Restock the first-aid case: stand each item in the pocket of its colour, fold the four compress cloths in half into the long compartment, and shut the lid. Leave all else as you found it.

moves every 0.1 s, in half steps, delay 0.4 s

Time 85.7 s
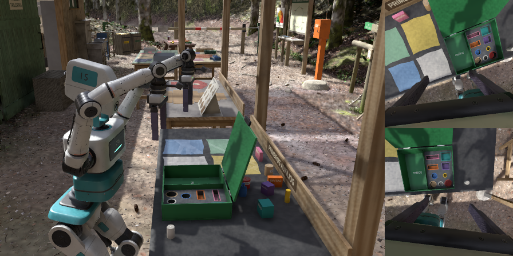C519 R467625597500600500484500401128e401588576 L496624693500600500484500401128e435592719

hold
L518508515499498496500
L546518538496492489500e514516547
L563526556493490483500e522526571
L569528559491490480500e522530573
L567524556493488481500e521534567
L567524556493488483500e522538561
L567526558493490483500e523542557
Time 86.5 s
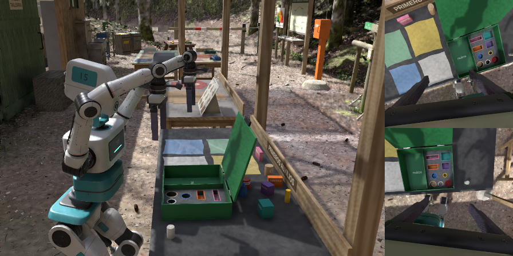C519 R467625597501600500484500401128e401588576 L502626698506600498487499401128e437594724

L567526558493488481500e516538549
L567524558493488481500
L565522556493490481500
L567524556493490481500
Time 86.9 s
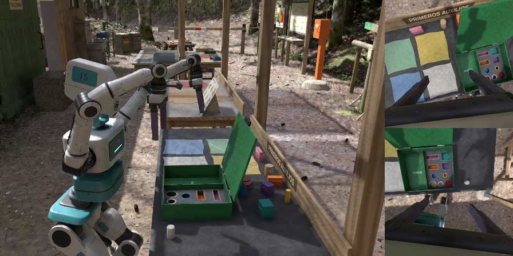C519 R467625597501600500484500401128e401588576 L517632711519598493495494400128e442601738

L567524558493488483500e511536532
L567524558493488483500e511538528
L567524560493488481500e508530524
L567522558493490481500
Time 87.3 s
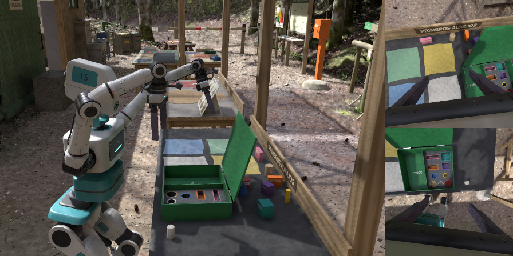C519 R467625597501600500484500401128e401588576 L532638723534594490502489401128e445609747

L565522558493490481500
L549518543494490485500
L521506520
hold
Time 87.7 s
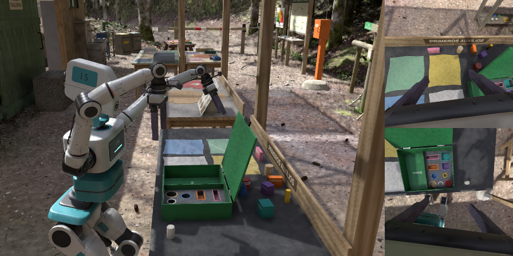C519 R467625597501600500484500401128e401588576 L547643736547588488509482402128e448616753

hold
R500504498500500500493 L496502497
R505528485500498500500e501510468 L472508487501498506500
R509554471500496500486e506522440 L444512474502496513500
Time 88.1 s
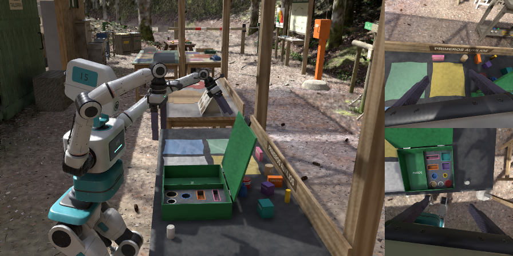C519 R467625597501600500484500401128e401588576 L555646744555583488512478403128e450620755

R510566463500494500500e512530431 L431514466503496517500
R510566463500494500480e514536431 L430516468501496516500
R510564465500494500500e516540434 L430518468501496516500
R510564465500494500493e517546438 L430518470501496516500
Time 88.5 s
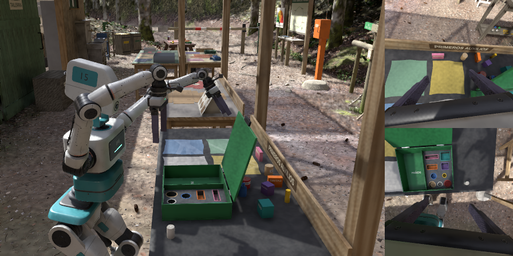C519 R467629595500600500485500401128e401589573 L551647742552585489514479403128e448620757

R510566463500494500500e518550442 L430516468501496516500e487500514
R512566464500494500493e513544449 L430514468501498516500e492506511
R512564466500496500500 L430514468501498516500
R510564465500496500493 L430516468501496518500
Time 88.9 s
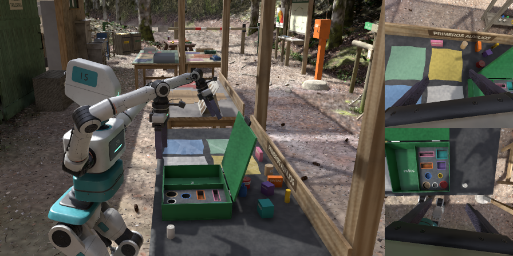C519 R470644587500600500489500401101e404597558 L535650734543590492520483403128e441618762

R510564463500494500500 L430516468501496518500
R510566463500494500494 L431514466501496516500
R510566465500494500500 L430514468501496516500
R510564465500494500493e507542469 L430514468501496516500e490490498
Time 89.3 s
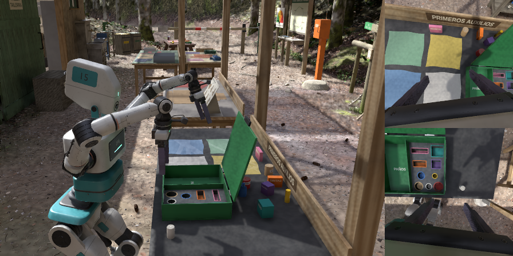C519 R472658579500600500493500400087e406606547 L520654728532595495524486404128e438618765

R512564464500494500500e505540472 L432516468501496516500e490488498
R512566464500494500493e504540474 L432514468501496516500
R510564465500496500500 L430514468503496517500
R510564465500496500493 L430514468503496517500
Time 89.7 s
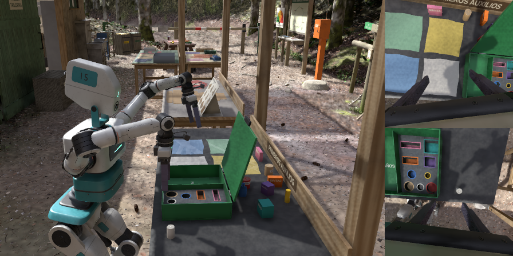C519 R474673571500600500498500400074e407614540 L505657720521598497529491405128e436618766

R510566465500494500500 L430514468501496516500
R510560467498494500500e503542480 L436512469499496516500
R506536479 L461508481500498510500
R503512492
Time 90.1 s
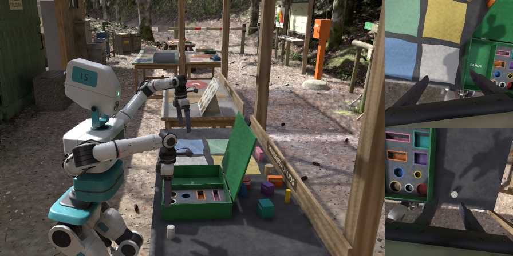C519 R477687564500600500502500400060e408623535 L489660713509600500533497406128e434615766

L498500502
hold
R500504500500500500494
R500526502
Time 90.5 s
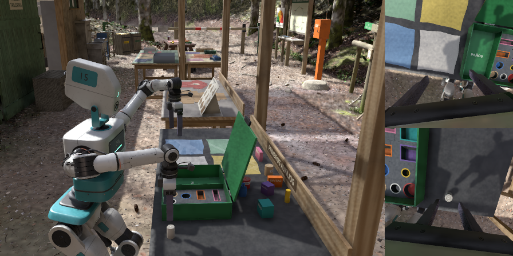C519 R478697558500600500505500400060e409630531 L479662708501600501535500406128e434614765

R502550502502500500488
R502562500
R502560500500500498487
R502546502
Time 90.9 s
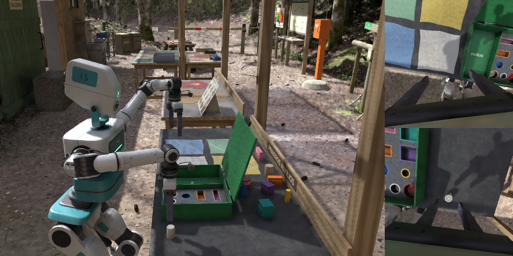C519 R479698558500600499505499400060e409630531 L479662708500600500535500406128e434614765

R502532500
R500526500
R498524500
R500514500
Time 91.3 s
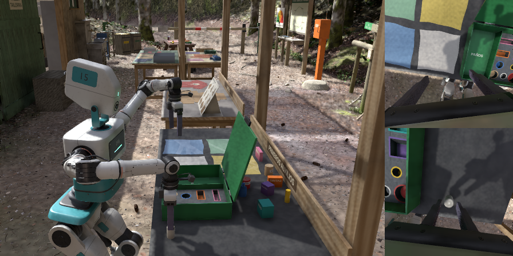C519 R479711558500600500505500400047e410635530 L479662708500600500535500406128e434614765

hold
hold
hold
R500500500500500500497
